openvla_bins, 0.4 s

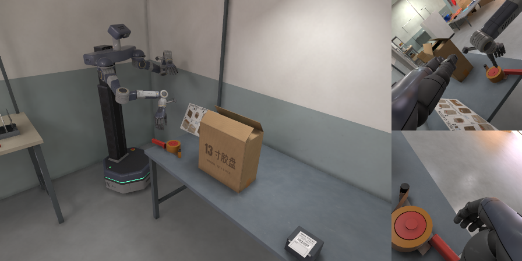R -238 -34 1829, 13 90 42, -26 44 -86, 63, tips 15 8 124, 21 86 125, 4 86 125, -12 87 122, -28 88 109. L -221 -458 2087, 6 98 18, -28 -15 95, 30, tips 55 -103 75, 27 -143 96, 4 -153 102, -18 -144 98, -40 -123 86. Base. Camera 996, 2 -89 -46

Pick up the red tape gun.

121 171 123 129 169 154 168 128 128 128 128 128 128 128 128 128 128 128 128 128 128 128 128 128 128 128 128 128 78 128 128 128 128 128 128 128 128 128 128 128 128 128 128 128 128 128 128
